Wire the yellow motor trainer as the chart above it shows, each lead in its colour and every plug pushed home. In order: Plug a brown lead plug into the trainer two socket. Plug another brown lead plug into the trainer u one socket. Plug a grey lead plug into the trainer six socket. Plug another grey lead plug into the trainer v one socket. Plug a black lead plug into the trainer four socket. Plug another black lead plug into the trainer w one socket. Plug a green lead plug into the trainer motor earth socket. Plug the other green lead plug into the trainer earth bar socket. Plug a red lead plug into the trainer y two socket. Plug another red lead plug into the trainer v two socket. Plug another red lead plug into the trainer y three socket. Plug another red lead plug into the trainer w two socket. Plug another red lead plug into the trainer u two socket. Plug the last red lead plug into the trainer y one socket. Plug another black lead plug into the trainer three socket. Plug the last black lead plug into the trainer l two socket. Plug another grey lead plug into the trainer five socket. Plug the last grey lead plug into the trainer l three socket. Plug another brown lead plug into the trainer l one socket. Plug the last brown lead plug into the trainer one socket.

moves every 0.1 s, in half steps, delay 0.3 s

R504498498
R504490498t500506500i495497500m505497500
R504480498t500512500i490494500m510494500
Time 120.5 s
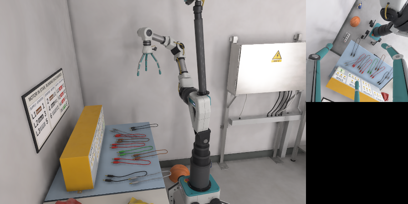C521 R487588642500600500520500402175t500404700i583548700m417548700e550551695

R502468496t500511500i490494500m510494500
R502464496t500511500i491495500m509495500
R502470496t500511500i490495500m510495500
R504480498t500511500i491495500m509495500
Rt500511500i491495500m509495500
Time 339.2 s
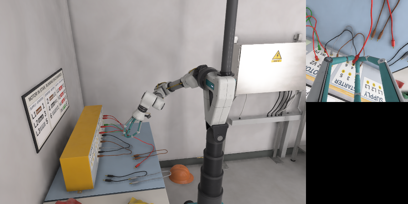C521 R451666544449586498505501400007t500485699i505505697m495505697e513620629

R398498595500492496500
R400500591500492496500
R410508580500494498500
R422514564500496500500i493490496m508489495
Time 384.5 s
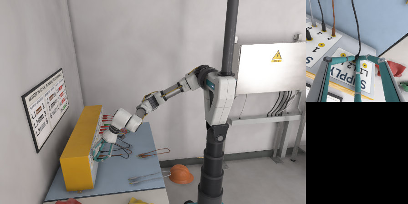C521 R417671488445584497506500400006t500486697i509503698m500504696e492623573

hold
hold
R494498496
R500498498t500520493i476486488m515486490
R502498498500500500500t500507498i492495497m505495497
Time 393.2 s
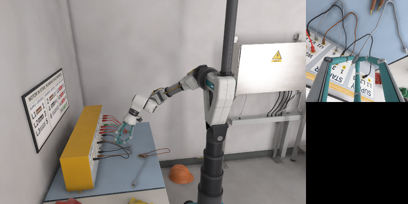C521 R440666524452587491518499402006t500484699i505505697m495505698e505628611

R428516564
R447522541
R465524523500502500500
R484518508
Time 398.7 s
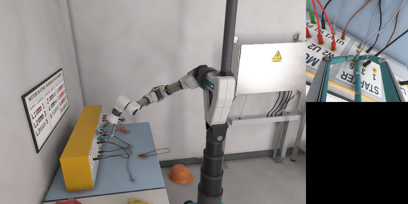C521 R409670541444582494511500401012t500482698i511506698m498506697e506624616

R575474456504448484500m489503502
R580496438509430478500t500500501
R580516424511422476500m497500501
R576530416513420476500i501501500
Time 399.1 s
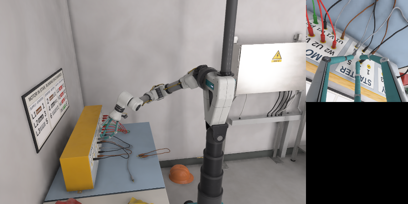C521 R417665539447584489520500402021t500481698i515509699m489509698e506621619

R574536412515420476500m499500500
R572538410519418478500i501500500
R572540410520418483500
R572540408522418485500
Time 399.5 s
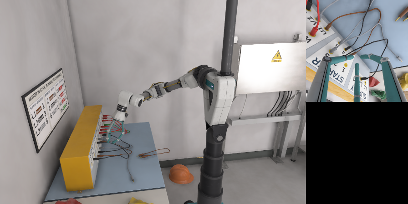C521 R430668526466591476559500419025t500481699i516510699m484510700e504618619

R574542406522418489500
R574540406524418491500
R576542406526418493500
R574542406526420497500
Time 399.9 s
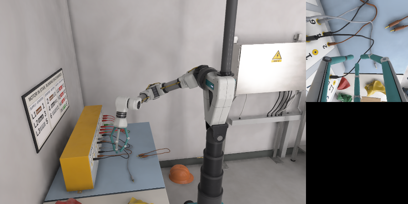C521 R443675511487596476589500454025t500481699i517509699m484510699e498616609

R574546408526422501500
R568546416524428503500
R562544428522436505500
R543540449514454504500
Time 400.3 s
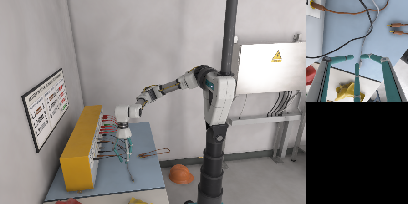C521 R456683496500599488600500499025t500481699i517509699m484510699e491615592

R529538469508472502500
R514526484
R508514494
hold
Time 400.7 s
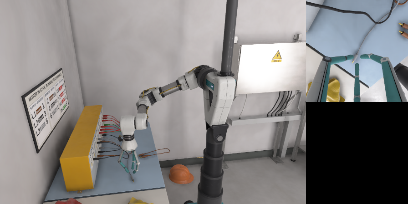C521 R465691486500600499595500532025t500481699i517509699m484510699e489616576

hold
hold
hold
R502508498
R502520498500500502500
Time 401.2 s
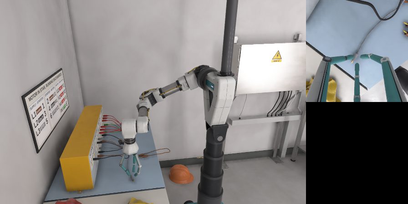C521 R466693485501600500594500535025t500481699i517509699m484510699e489617574

R502532498
R502536498
R502532498
R502524498t500502500i498499500m502499500
Rt500504500i496498500m504497500
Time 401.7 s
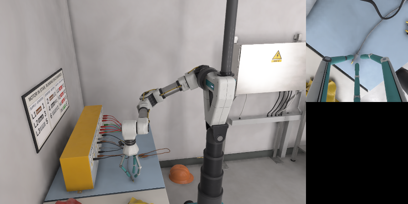C521 R466696485500600500594500535025t500481699i517509699m484510699e490618573

R502504498t500504500
Rt500504500i496498500m504498500
Rt500499500i496498500m504498500
Rt500502499i497498499m503498499
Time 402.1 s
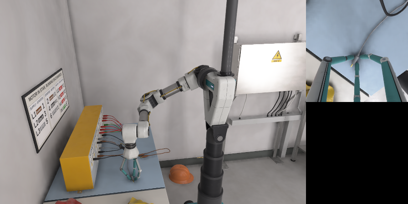C521 R466701485500600500594500535021t500483699i515508699m485509699e491620573

Rt500507497i493495497m506496497
Rt500510497i492494497m507495497
hold
Rm504495498
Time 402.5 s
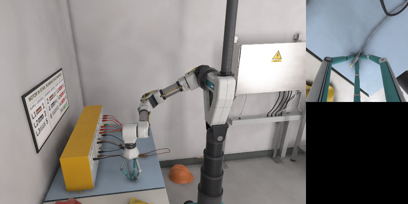C521 R466701485500600500594500535016t500484699i512508699m489507699e491620573

R502500498500504500500t500507498i496494498m503494498
R502500498500528500500i497493498m503493498
R502500496500556500500
R502500496500576500500i494495497m506495497
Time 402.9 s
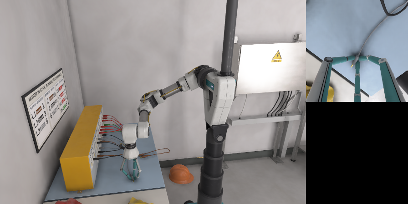C521 R466701485500600500594500535012t500486699i509507698m491507698e491620573

R502500496502586500500
R502500498502588500500
R502500498500590500500
R502500498500590500500i496495498m504494498
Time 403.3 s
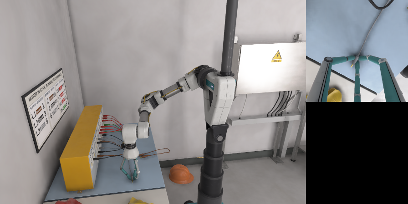C521 R466701484500600500599500512011t500485699i509507698m492507698e492622572

R502500500498584502500
R504502502486560508500
R506502506474534517500
R510502510463514525500
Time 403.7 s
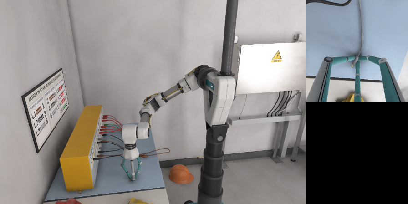C521 R466701484500600500593500462010t500485699i508507697m493507697e494627571

R512504512459504529500
R512504510459500529500i497495499m503493498
R512506508459498531500
R510506508459498531500
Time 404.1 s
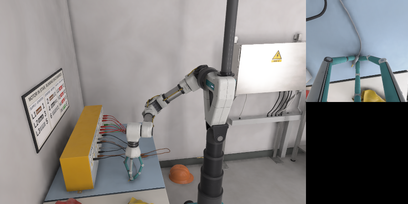C521 R465701484491599489579501439010t500486698i508507697m493507698e498632580

R510506508461498529500i499495500
R510506504471498521500i497496499m505495498
hold
R504502498
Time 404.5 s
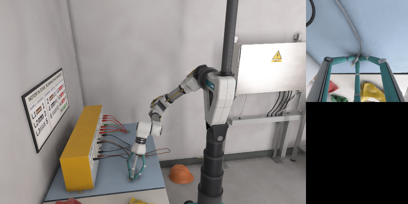C521 R466701485474591468579500439010t500485699i506506697m492507698e507639596

hold
Ri499495499m503495498
hold
R506498502t500512496i494492497m508492496
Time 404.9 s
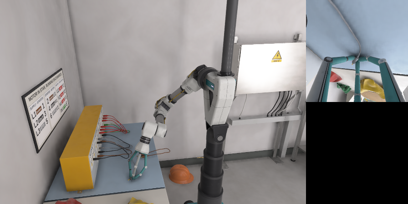C521 R466701485467584457579500439009t500485699i505507697m493506697e514643603

R514494512t500513496i493491497m509491496
R521478523500504500500i492491496
R527456531500510500500t500513496e505486532
R523424527502520500500i492491496
R517396520504530498500
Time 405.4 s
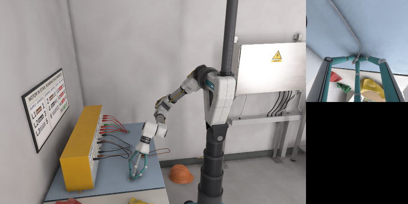C521 R466701485467584457579500439008t500485699i505506697m494506697e514643604

R504376510504538496500
R488366506504544496500
R458376507504546496500
R426398512504548496500
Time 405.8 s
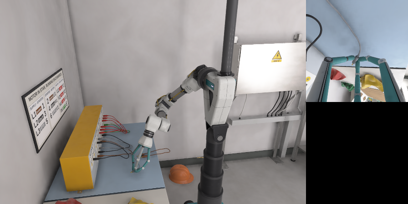C521 R470691490463584460573500432007t500485699i505506697m494506697e514641607

R398428517504548494500t500514495i493490495m507491496
R379456523504548494500
R369478523504546494500
R367492523502546496500
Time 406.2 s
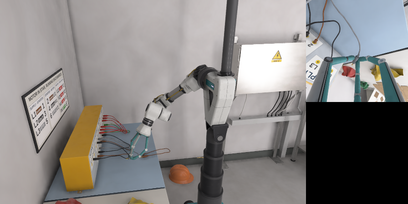C521 R464671493456586472554500416007t500485699i505506697m494506697e507637598

R375504521502542496500
R389512519502534498500
R416520512502524498500
R444524507
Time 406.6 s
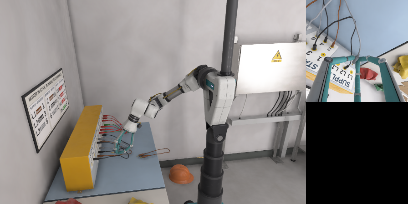C521 R443666498454588486529500404007t500485699i505506696m494506697e500632590

R468522501500506502500
R486514500i493489496m506490496
hold
hold
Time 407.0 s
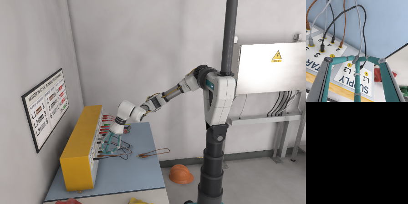C521 R427669501454589494514500401007t500485699i505506696m494506697e497630584

hold
hold
hold
hold
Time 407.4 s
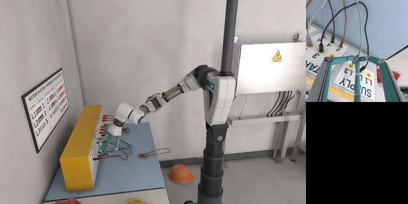C521 R424671501454588494513500401007t500485699i506505697m494505697e497630584

R494500496500504500500
R486502494500506500500
R482502492500508500500
R482502492500508500500i494489496m505490497
R486502494
R490502496
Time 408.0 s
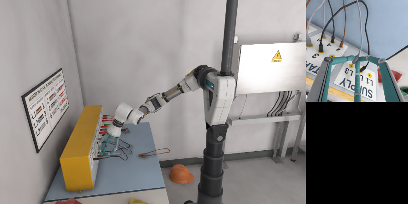C521 R423672501453588495511500401007t500485699i506505697m494505697e497630583

R492502496
R494502496500500502500
R496500496500500508500
R498496496498500514500
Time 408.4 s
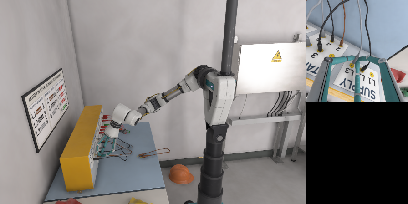C521 R420673500454588497508500400007t500485699i506505697m494505697e497630581

R500494498497500522500
R502492498497500526500
R500492498500500516500
R496492498500500504500m503490497
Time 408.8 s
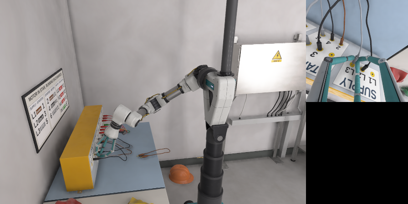C521 R419673500449586496508500400007t500485699i506505697m494505697e497630581

R496492498500500496500
hold
hold
R500496498
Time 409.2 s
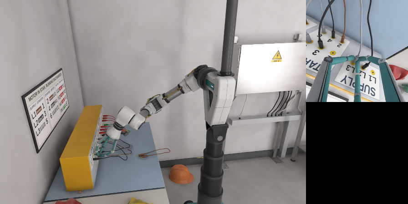C521 R418672500443582495508500400007t500485699i506505697m495505697e499632583

hold
hold
Rt501523491i485484491m511484492
R498496498t501530487i477479486m519479487
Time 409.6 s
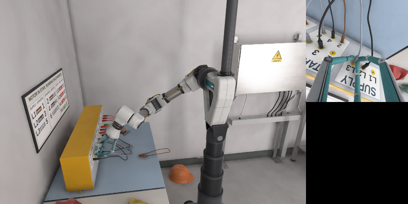C521 R418672499444583495508500400007t500485699i506505697m495505697e498632582

R492496498m520479487
R486498498t501529488
R484496498500502500500m518478488
R482496496500504500500
R482496496
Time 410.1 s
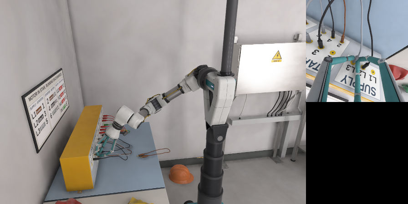C521 R418672499444583495508500400005t500486698i505505696m496505697e498631582

R480496495500504502500
R482498498
R482496498t501529488m523484486
hold
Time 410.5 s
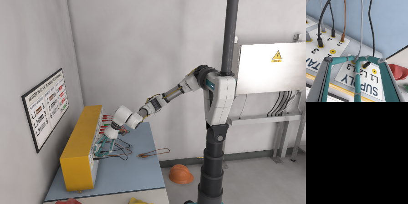C521 R416671499445583496507500400005t500485698i505504696m497505696e497631580

Rt500528489i473484486m523483486
hold
hold
R492498498
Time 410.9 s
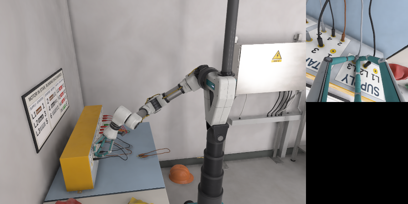C521 R415671499445583497505500400005t500486698i507504696m499505696e497630579

R498498498t500521492i479487490m516487490
R502498498t500507498i493495497m506495497
R504498498t500499500i501500500m500501500
R504498498t500499500i501500500m499501500
R504498498t500499500i501500500m499501500
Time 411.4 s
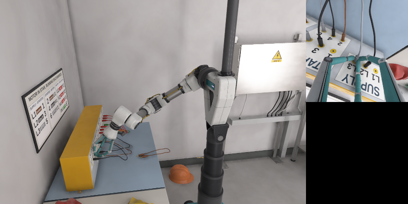C521 R415671499444583497505500400006t500486698i507505696m499505696e497631580

R510492500t500498500i501500500m498501500
R516482500i501500500m498501500
R530468503502500498500
R544458507502500496500t500502500
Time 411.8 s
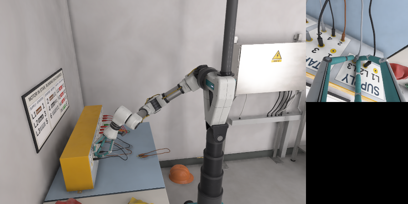C521 R415671499444583497505500400010t500483698i509506697m498506696e497631580

R568462520502496490500i502501500m496501501
R587474534502492482500t500500501i504502501m491502502
R601498549503488474500t500498501i505503502m490502503e516506560
R607518557503486470500i504502502m492501502
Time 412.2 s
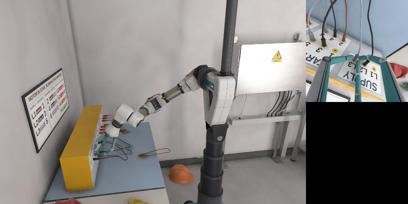C521 R419667500445583497506500400012t500482698i510506697m496507696e497630581

R606536561505486468500
R606544563505486468500t500499500
R604548563507486468500i501500500m499501500
R604550563507486468500e530502573
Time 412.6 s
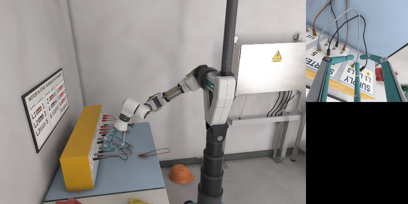C521 R434666506455589495511500401022t500482699i515509699m486509699e500632590

R604550561507486468500e524488577
R604550561507486468500e522482577
R602550561509486468500m499500500e518472576
R599552559509486468500e520476569
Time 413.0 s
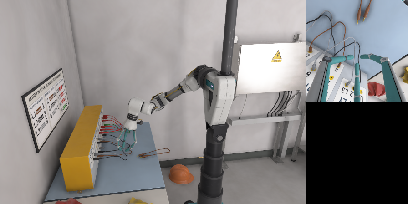C521 R453675517472596494519500402025t500481699i516509699m484510699e506635601

R587550550509488472500e523484555
R573548542507490476500
R553544527504492484500
R534540517
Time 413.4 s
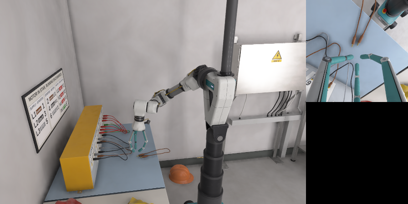C521 R470684527489599497527500404026t500481699i516509699m483510699e509631613

R518526508502498496500
hold
hold
R502500498
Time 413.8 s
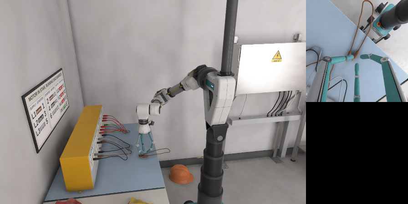C521 R481692533499600499532500405026t500481699i516509699m483510699e513631618

hold
hold
hold
R500508496
R498520496
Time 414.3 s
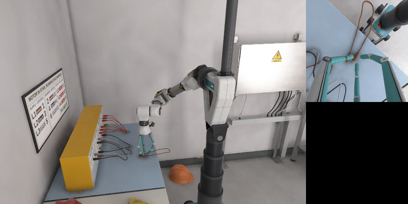C521 R482693534500600500532500405026t500481699i516509699m483510699e513632618

R498532496
R500534496
R500530496
R502522496
R502512498
